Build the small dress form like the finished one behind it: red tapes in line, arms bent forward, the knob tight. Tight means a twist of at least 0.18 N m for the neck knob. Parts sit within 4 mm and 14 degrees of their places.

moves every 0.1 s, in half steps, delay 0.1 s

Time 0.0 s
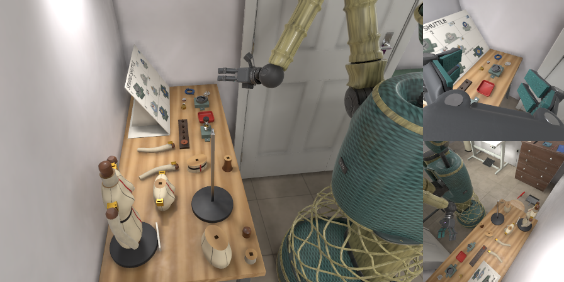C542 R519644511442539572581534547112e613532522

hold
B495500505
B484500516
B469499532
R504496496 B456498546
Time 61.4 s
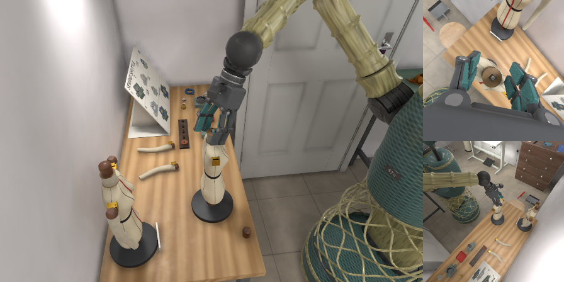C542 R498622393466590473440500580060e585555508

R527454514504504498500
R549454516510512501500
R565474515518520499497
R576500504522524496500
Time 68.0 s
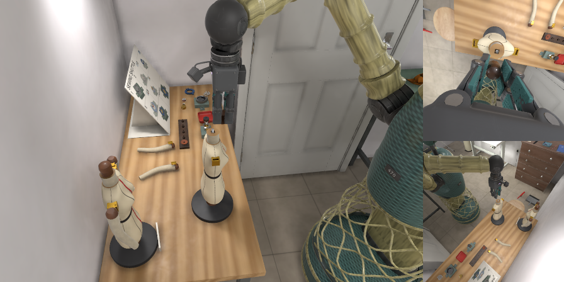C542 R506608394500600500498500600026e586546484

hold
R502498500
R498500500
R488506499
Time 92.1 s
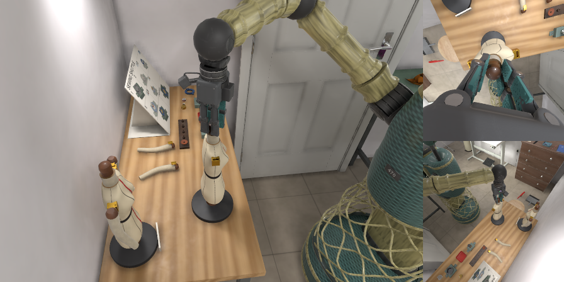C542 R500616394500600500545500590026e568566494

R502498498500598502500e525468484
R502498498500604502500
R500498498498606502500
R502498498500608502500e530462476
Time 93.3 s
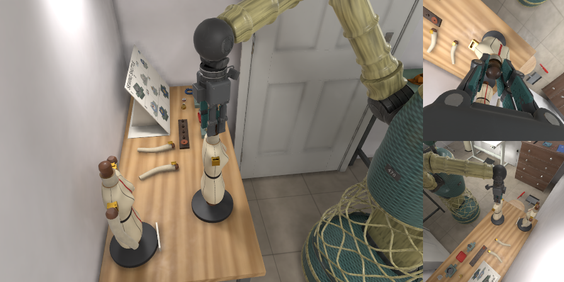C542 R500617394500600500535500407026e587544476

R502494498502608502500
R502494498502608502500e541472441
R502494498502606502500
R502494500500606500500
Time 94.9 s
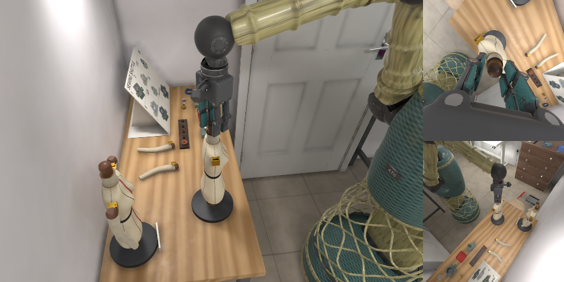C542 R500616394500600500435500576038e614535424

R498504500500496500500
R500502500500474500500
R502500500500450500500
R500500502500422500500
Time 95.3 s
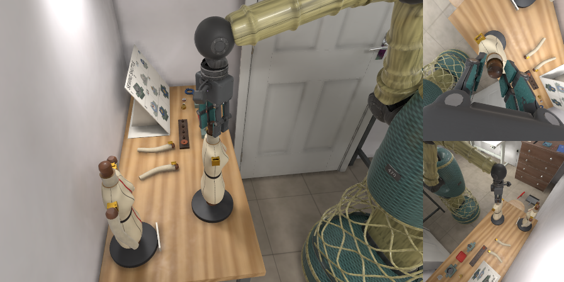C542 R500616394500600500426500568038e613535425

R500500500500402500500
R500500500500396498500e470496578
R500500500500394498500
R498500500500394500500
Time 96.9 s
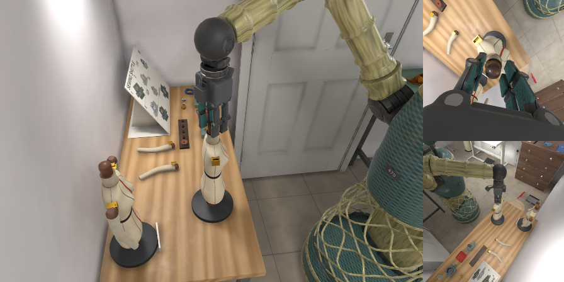C542 R500616394499600500572501430038e585546479

R500502500500392500500
R500502500502392498500
R500500498502394498500e466540530
R500500498500394498500
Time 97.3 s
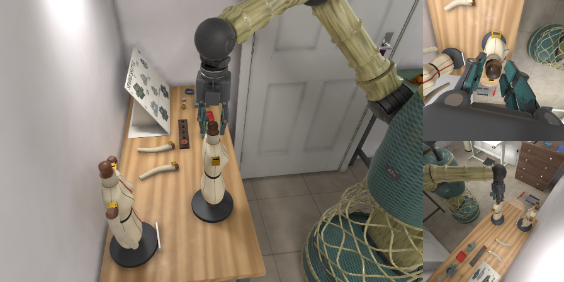C542 R500616395499600501600501503038e578554487

R500502500500394498500
R500500500500394500500e472540524
R502500498500396500500
R500500500500412500500
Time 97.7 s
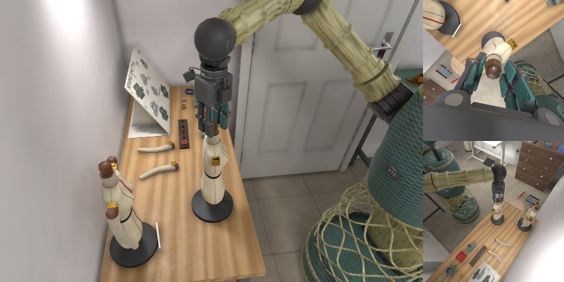C542 R500616394499600500568501573038e571562492

R500500500500434498500
R502500498500464500500
hold
hold
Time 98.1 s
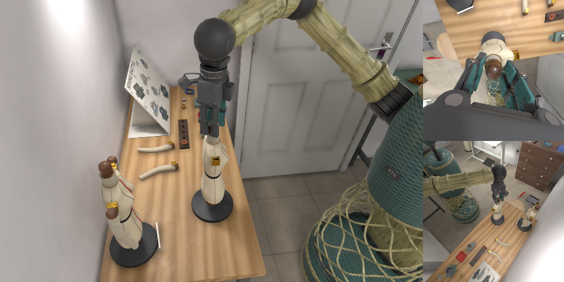C542 R500616394499600500533500594038e568567495

R500498500500500500476
hold
hold
hold
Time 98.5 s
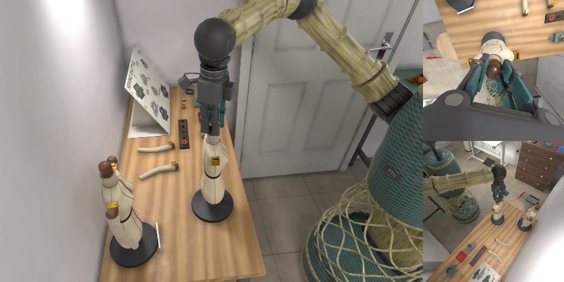C542 R500616395499600500533501594026e568567495

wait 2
R502500500500524500500e500498498
R502500500500550500500
R502500498500574500500
R502500498500592500500
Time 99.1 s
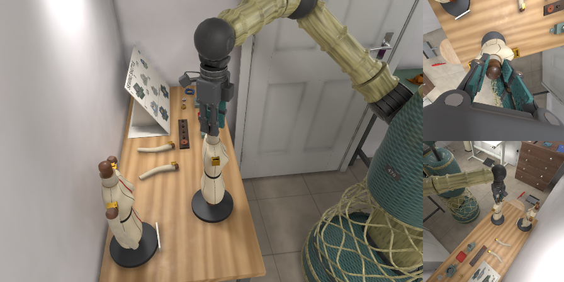C542 R500616395499600500549501587026e569566494

R502500498500600500500e523468482
R502500498500600500500
R502498500500600500500
R502498498500602500500e530464474
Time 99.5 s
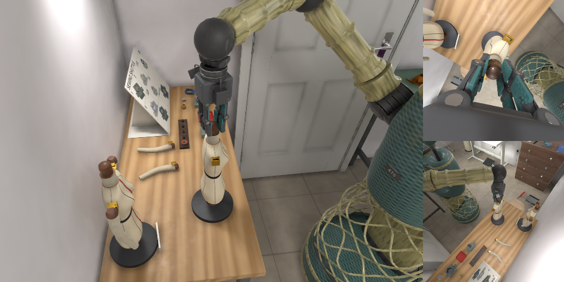C542 R500616395500600500597500525026e576556489

R502498498502602500500
R502498498502602502500
R502498498500600502500e532466468
R502498498500600502500
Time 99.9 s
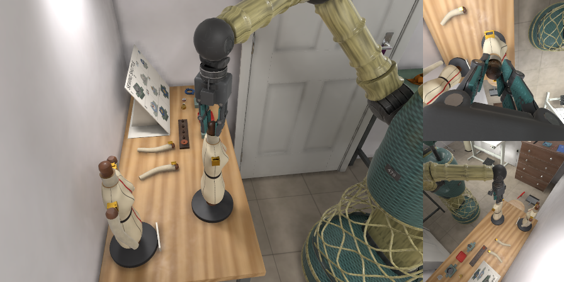C542 R500617395500600500592500460026e581550484

R502498500500602500500
R502496498500602500500e533466458
R502496498500600500500
R502496500500598500500
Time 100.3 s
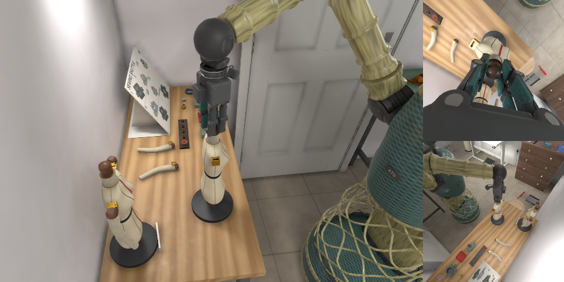C542 R500617395500600500539500408026e588544476

R502496500502582502500
R502496500502560502500e523484468
R502496500502534500500
hold
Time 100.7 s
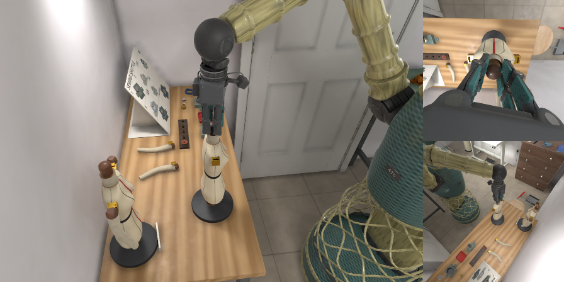C542 R500617394500600500480500402026e594539467

hold
R502496500500516500500
R502496500500532500500
R502496500500538500500
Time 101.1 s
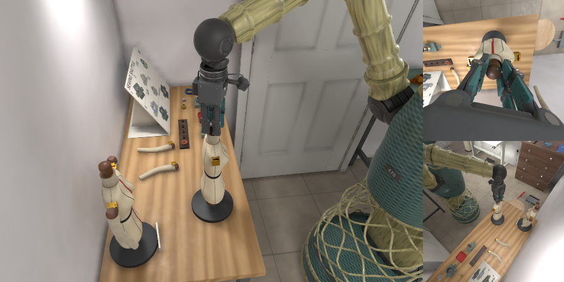C542 R500617394500600500470500405026e595538466

R502496500500538500500
R502496500500538500500
R502496500500540500500
R502496500500540502500e514492479
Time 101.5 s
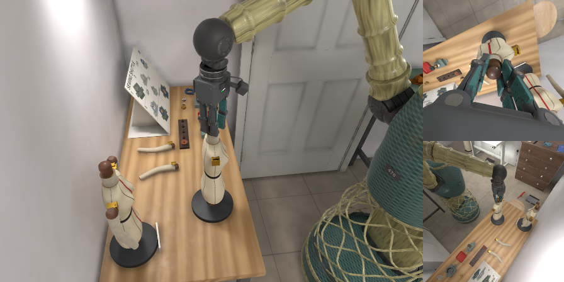C542 R500617394501600500444500417026e598536460

R502496500502538502500
R502496500500538500500
R502496500500540500500
R502496500500540500500
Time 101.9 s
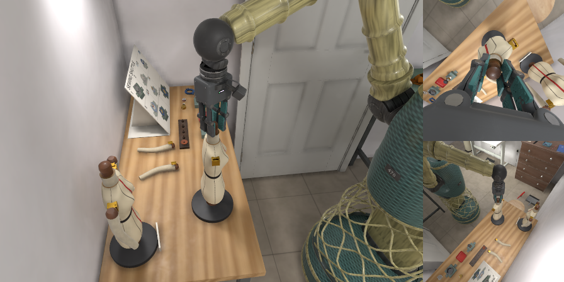C542 R500617394500600500423500437026e600535455

R502496500502536500500
R504496500502522500500
hold
hold
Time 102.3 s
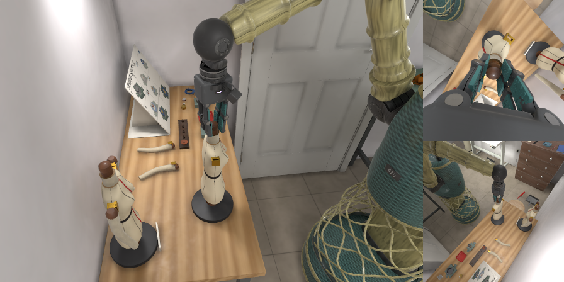C542 R500617394500600500410501457026e603534450

R502496500500512500500
R502496500500522500500e507498490
R502496500500526500500
R502496500500524500500
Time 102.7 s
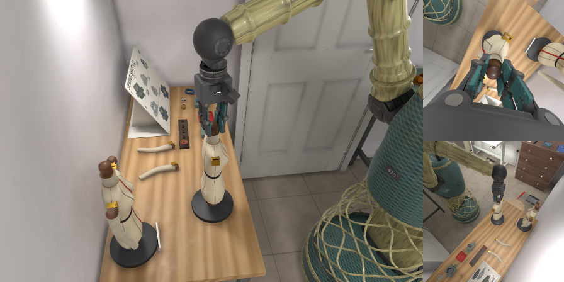C542 R500617394501600500406501465026e604534449

R502496498500520502500
R502496498500518502500
R502496500500518500500
R502496500500520500500
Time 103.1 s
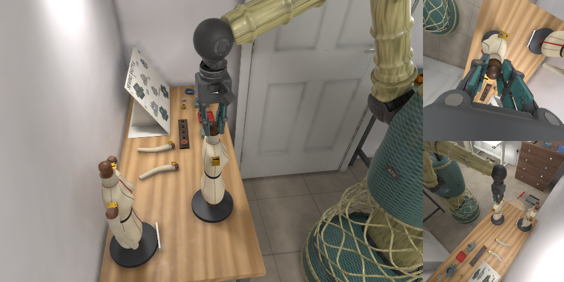C542 R500617394500600500402500481026e605534446

R502496500500518500500
R502496498500514500500
R502496498502514500500
R502496498502514500500
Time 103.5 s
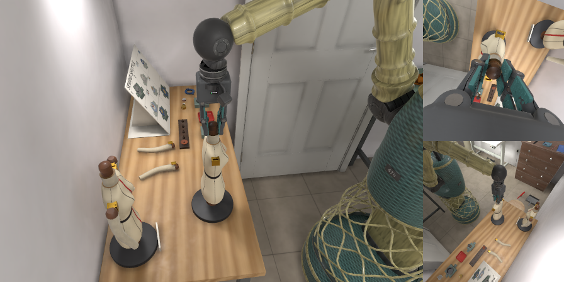C542 R500617394500600500400500494026e606533443

R502496498500512500500
R502496500500510500500
R502496500500510500500
R502496498500510500500e502500500
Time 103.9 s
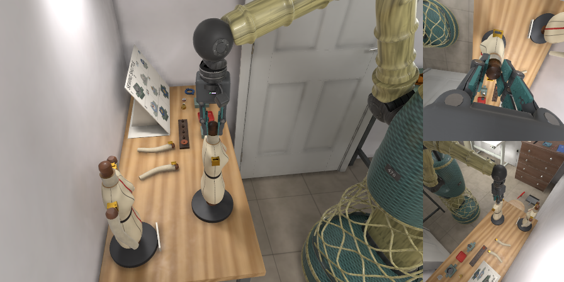C542 R500617394500600500400500502026e607533441

R502496498500508500500
hold
R502496498500504500500
hold
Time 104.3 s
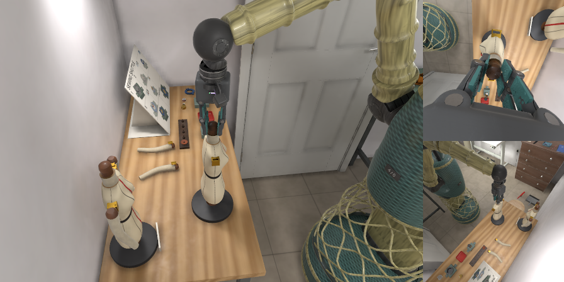C542 R500617394500600500400500508026e607534440

R502496498500504500500
hold
R502496498500504500500
hold
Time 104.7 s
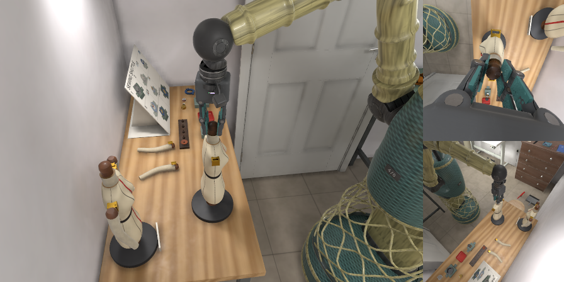C542 R500617394500600500400500510026e607534440

R502496498500504500500
R502496498500504500500
R502496498500504500500
R502496498500504500500
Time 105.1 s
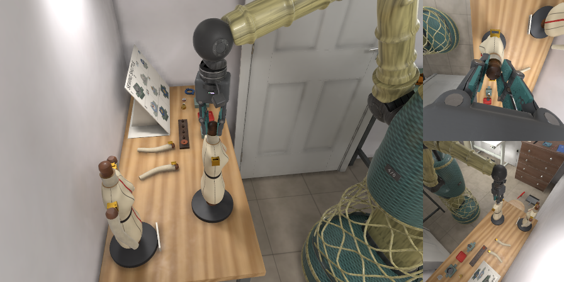C542 R500617394500600500401500512026e608534439

hold
R502496498500504500500
hold
R502496498500504500500
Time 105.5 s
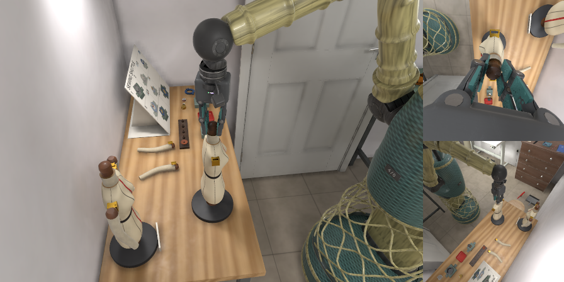C542 R500617394500600500401500515026e608534439

R502496498500504500500
R502496498500504500500
R502496498500504500500
R502496498500504500500
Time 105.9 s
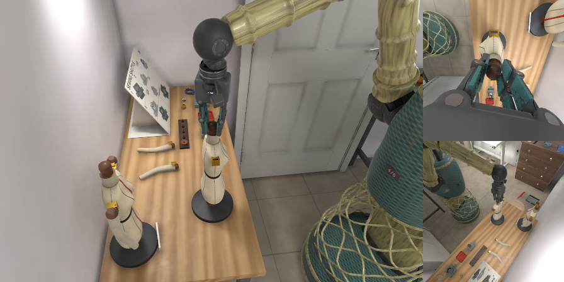C542 R500617394500600500401500517026e608534438

R502496498500504500500
R502496498500504500500
R502496498500504500500
R502496498500504500500
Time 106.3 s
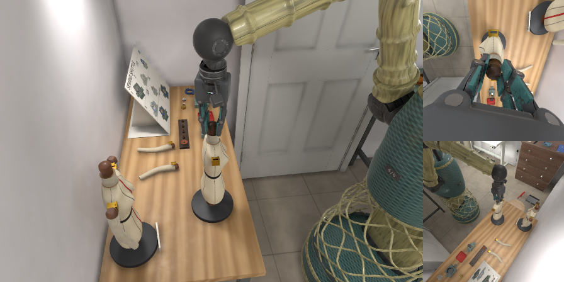C542 R500617394500600500402500519026e608534438

R502496498500504500500
R504496498500504500500
R504496498500504500500
R502496498500504500500
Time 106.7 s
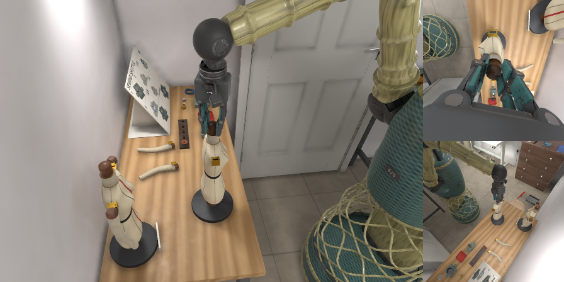C542 R500617394500600500402500522026e609534437

R502496498500504500500
R502496498500504500500
R502496498500504500500
R504496498500504500500
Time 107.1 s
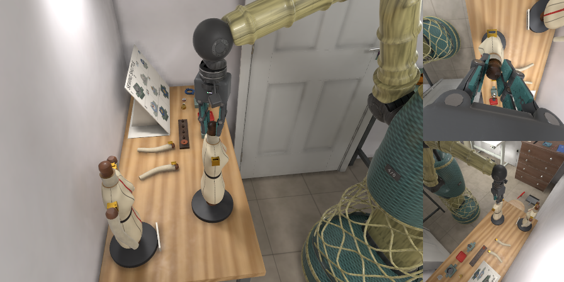C542 R500617394501600500403500524026e609534437

R504496498500504500500
R502496498500504500500
R502496498500504500500
R502496498500504500500
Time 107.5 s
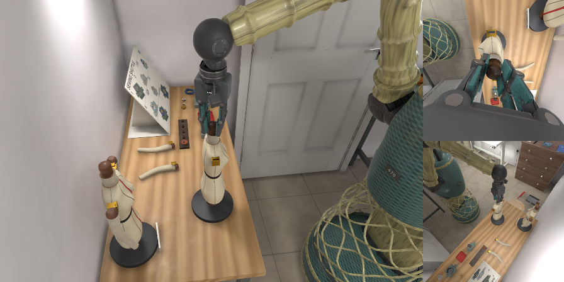C542 R500617394500600500403500526026e609534436

R504496498500504500500
R504496498500504500500
R502498500500500500500
hold
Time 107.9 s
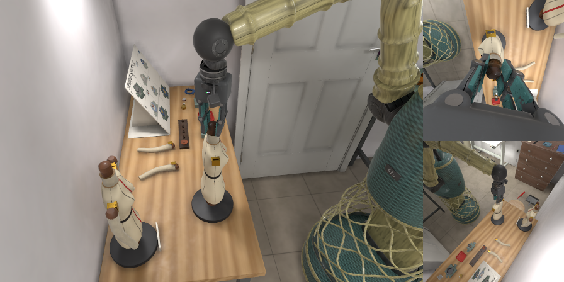C542 R500617394500600500404500528026e609534436

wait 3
R502498498500500500500
R502498498500502500500
R502498498500504500500
hold
hold
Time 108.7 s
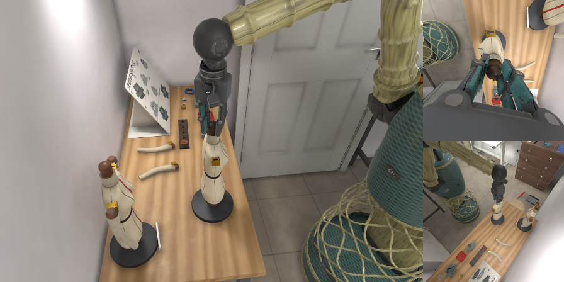C542 R500617395500600500404500529026e609534436

R502498500500500500500
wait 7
R502498500500500500525
hold
R502498500500502500500
hold
hold
